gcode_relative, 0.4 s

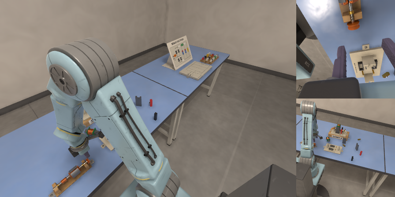R 398 94 874, 0 0 -100, 100 -1 0, 58. Base. Camera -4 121 1457, 50 -57 -65, -75 -66 0

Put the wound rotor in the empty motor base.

G91 G1 X-0.7 Y3.6 Z-2.3 A-0.2 B0.0 C0.0 S58.0
